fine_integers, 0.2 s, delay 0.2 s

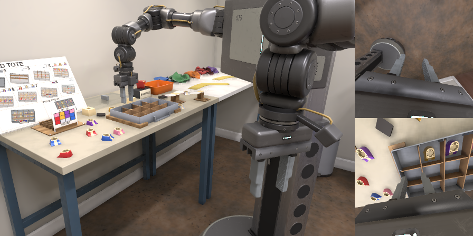R 470 -430 96, 0 -1 -100, -81 -58 0, 36. L 350 434 151, 0 0 -100, 100 -1 0, 46. Base. Camera 646 764 425, -32 -89 -33, -94 33 1
47022,-43007,9619,27890,-14309,79,3642,34991,43435,15132,-22330,-22074,2,4590,0,0,0

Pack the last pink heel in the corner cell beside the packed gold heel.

50671,-33749,9189,28018,-14099,0,3642,34965,43427,15186,-22334,-22080,3,4590,-14,0,-2
